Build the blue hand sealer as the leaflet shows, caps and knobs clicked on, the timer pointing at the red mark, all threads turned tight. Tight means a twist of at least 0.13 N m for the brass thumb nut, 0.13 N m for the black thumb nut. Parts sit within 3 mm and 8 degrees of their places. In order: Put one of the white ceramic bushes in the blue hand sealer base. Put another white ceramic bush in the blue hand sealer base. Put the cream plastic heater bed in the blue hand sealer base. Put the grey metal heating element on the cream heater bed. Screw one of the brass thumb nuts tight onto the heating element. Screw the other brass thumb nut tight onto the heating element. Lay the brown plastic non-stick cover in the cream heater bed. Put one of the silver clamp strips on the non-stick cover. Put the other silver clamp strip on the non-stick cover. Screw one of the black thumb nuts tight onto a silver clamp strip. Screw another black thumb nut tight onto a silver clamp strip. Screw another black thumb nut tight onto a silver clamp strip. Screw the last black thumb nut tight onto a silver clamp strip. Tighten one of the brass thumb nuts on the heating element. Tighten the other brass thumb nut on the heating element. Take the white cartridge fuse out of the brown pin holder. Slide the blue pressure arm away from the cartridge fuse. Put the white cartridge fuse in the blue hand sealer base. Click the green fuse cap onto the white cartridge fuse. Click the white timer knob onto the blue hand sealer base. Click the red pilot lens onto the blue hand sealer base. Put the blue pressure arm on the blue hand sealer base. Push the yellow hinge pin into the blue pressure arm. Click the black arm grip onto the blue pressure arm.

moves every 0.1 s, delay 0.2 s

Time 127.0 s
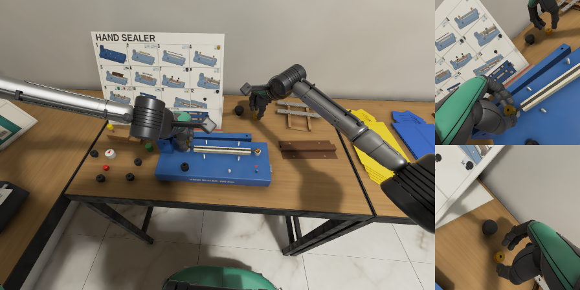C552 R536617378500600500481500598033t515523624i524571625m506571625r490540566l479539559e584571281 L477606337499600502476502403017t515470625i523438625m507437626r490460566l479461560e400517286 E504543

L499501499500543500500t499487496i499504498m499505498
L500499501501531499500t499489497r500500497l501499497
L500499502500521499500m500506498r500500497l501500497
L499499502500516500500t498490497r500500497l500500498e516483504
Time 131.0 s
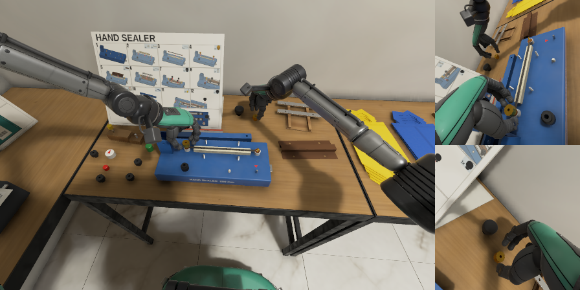C552 R536617379500600500481500598033t515523624i524571625m506571625r490540566l479539559e584571281 L477606337500600502417501444026t516474624i523433625m506433625r490460566l479461560e412498286 E504543

L501499499e487510498
Le483514497
Le480521497
L500500500500496500500e485515497
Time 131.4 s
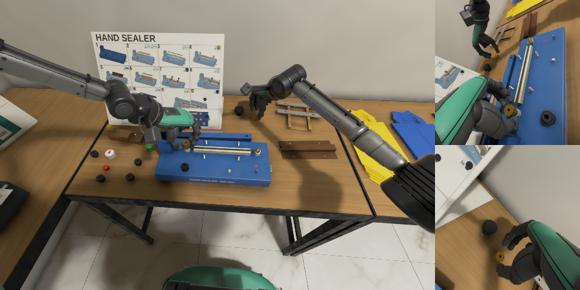C552 R536617379500600500481500598033t515523624i524571625m506571625r490540566l479539559e584571281 L477606337500600502417501444026t516474624i523433625m506433625r490460566l479461560e407502285 E504543

L500500500500490500500e491509498
L501499499500486500500
L501498499500485500500e482521495
L499500500500484500500
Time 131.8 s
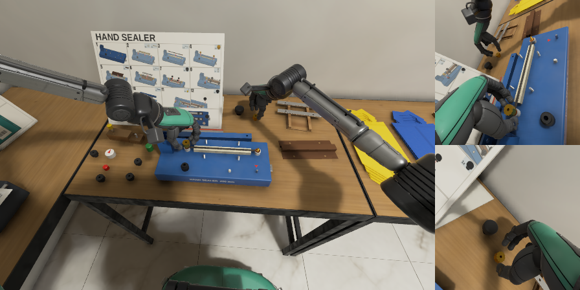C552 R537617379500600500481500598033t515523624i524571625m506571625r490540566l479539559e584571281 L477606337500600502423501436026t516474624i523433625m506433625r490460566l479461560e402507284 E504543

L499500500500481500500
L500499500500472500500e500512504
L501499499500462500500t499497500i500502500m500502500e510506511
L502499500501457500500t499496500i500504500m500504500
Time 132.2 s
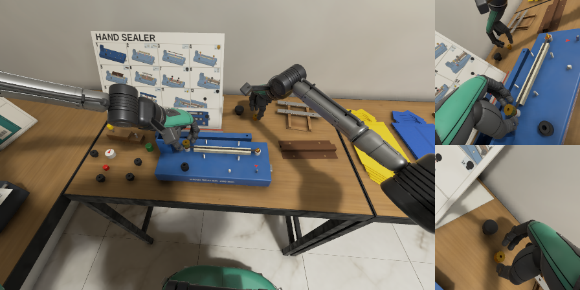C552 R537617378500600500481500598033t515523624i524571625m506571625r490540566l479539559e584571281 L477606337499600502442501418026t516474624i523433625m506433625r490460566l479461560e397515283 E504543

L501499500501464500500t500496500
L500501500500498500500t500496500i500504500m500504500
L500501500499533501500t500496500i500504500m500504500
L499501499499548501500t500501500i500499500m500499500
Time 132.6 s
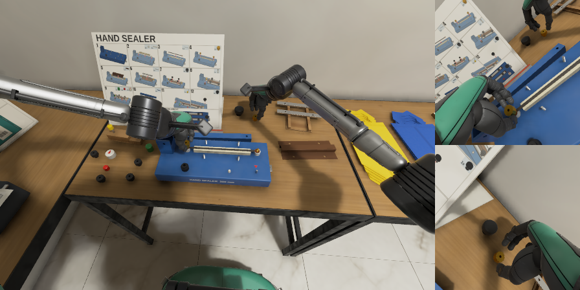C552 R536617379500600500481500598033t515523624i524571625m506571625r490540566l479539559e584571282 L477606337500600502489502401019t515470624i523437625m506436625r490460566l479461560e402516288 E504543

L499500498499548500500t500496499i500500499m500500499l500500499
L500499500500537499500t500492498i500502499m500503499r500500497l500500498
L500498501500523499500t501490497i499505499m500505498l501500497
L500498501500514500500r500500497e524474504
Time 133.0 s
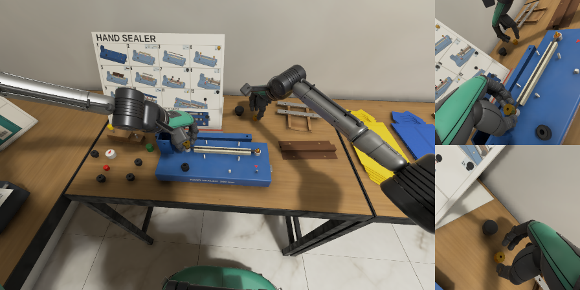C552 R537617379501600500481500598033t515523624i524571625m506571625r490540566l479539559e584571282 L477606336498600501432500426017t515469624i524437625m506436625r490460566l479461559e402508284 E504543

L499499502501511500500t500490497m500505498r500500497l501499497
L500499502501511500500t499490497i500504499e495507500
L501499501500512500500t498490497m500504499r499500497l500500498e478524497
L501499500500513500500r499500497l500500498
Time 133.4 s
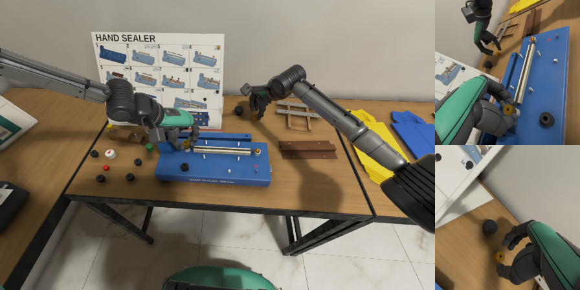C552 R536617379500600500481500598033t515523624i524571625m506571625r490540566l479539559e584571282 L476606337499600502418500442015t517468624i523439625m506438624r491460561l479460555e407502285 E504543

L501498500500513499500
L501498500500512500500t497489497i499503499r500499497l500499498
L501499501500520500500
L501499501500531500500
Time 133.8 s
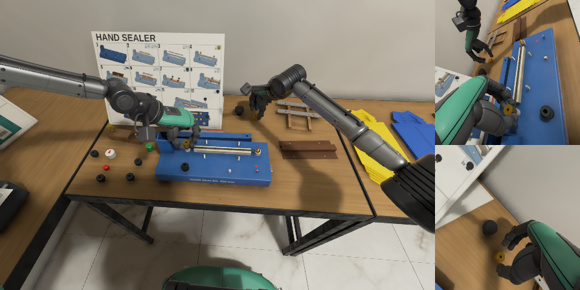C552 R537617379501600500481500598033t515523624i524571625m506571625r490540566l479539559e584571281 L477606337499600502410500457015t517469624i524440625m506438625r490460558l479460553e398514284 E504543

L500498501499539500500t498489497i500502500m500502499r500499499l500499499e503529510
L500499500499546500500e520508519
L501499500500552500500t498492497i500502499e532502526
L502499500500555500500t499498499i499501499m500501499e540500528
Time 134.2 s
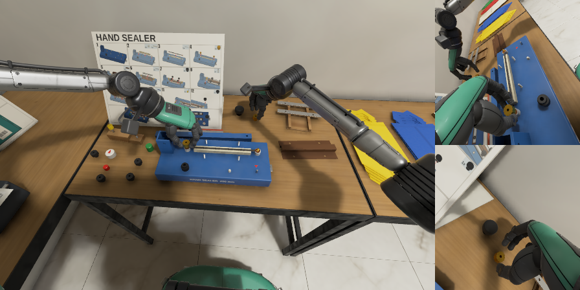C552 R537617379501600500481500598033t515523624i524571625m506571625r490540566l479539559e584571282 L477606337498600502400498500015t516468624i524439625m506438625r490458556l478459551e400524288 E504543

L501499499499551500500t500501500i499500499m500499500r500501500l500501501e543498526
L501499499499533500500t500501500i500499500
L500499499499514500500t500501500i500499500m500497500
Lt499502500i500498500m500497500
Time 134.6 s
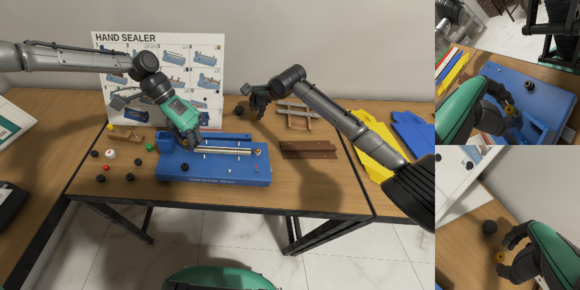C552 R536617379501600500481500598033t515523624i524571625m506571625r490540566l479539559e584571281 L477606337500600503425498566018t517471624i523438625m506438624r490459556l478459552e414523297 E504543

Lt499502500i500497500m500497500
hold
Lr500500502l501500501
Li500498501m500499501r500499504l501501504
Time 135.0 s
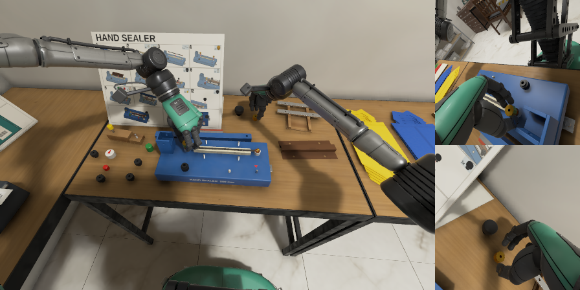C552 R537617379500600500481500598033t515523624i524571625m506571625r490540566l479539559e584571281 L477606337500600502429499570023t516473624i523436625m506435624r490459557l478460552e415524297 E504543

L499500499m500498501r500501504l501501503
Lt499500500r500501503
Li500499500r500500502l500500502
Lr500500502
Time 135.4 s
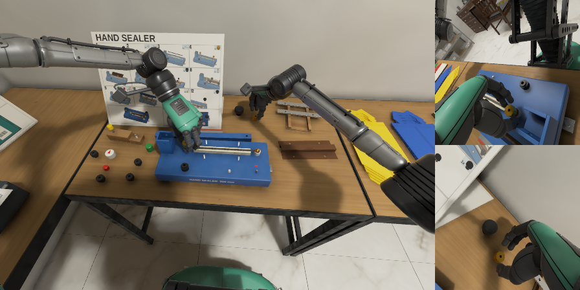C552 R536617379500600500481500598033t515523624i524571625m506571625r490540566l479539559e584571281 L477606336500600502429499570026t516474624i523433626m506433625r490460561l479461555e414524297 E504543

Lr500500502
L500499500500488500500r500500502l500500502
L500499500500468500500r500500502e479490487
L500499500500452500500r500500502l500500502
L500499500500446500500r500500502
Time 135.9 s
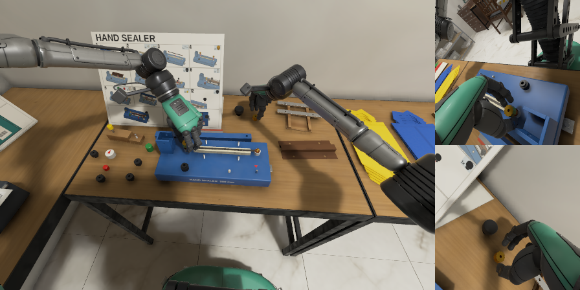C552 R536617379500600500481500598033t515523624i524571625m506571625r490540566l479539559e584571281 L476606336499600502421498561026t515474624i523432626m506432625r490460564l478461558e410522295 E504543

L500499499501445499500l501500501
L501500499501446499500
L501499499501453499500
L500499500500466500500
